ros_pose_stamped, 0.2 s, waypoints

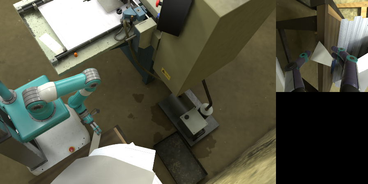R 261 -233 567, 11 -85 -52, 6 -51 86, 50, tips 0 -35 122, 10 29 123, -10 30 123. Camera 107 -651 2163, 30 28 -91, 81 -58 8
pose: {position: {x: 0.2614, y: -0.2328, z: 0.5671}, orientation: {x: 0.869, y: 0.054, z: 0.030, w: 0.491}}
gripper: {position: 0.0498}
thumb: {thumb_x: 0.0000, thumb_y: -0.0349, thumb_z: 0.1223}
index: {index_x: 0.0097, index_y: 0.0288, index_z: 0.1232}
middle: {middle_x: -0.0097, middle_y: 0.0296, middle_z: 0.1230}

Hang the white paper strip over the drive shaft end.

pose: {position: {x: 0.2647, y: -0.2345, z: 0.5665}, orientation: {x: 0.858, y: 0.058, z: 0.035, w: 0.510}}
gripper: {position: 0.0465}
thumb: {thumb_x: 0.0000, thumb_y: -0.0324, thumb_z: 0.1223}
index: {index_x: 0.0097, index_y: 0.0258, index_z: 0.1232}
middle: {middle_x: -0.0097, middle_y: 0.0274, middle_z: 0.1230}
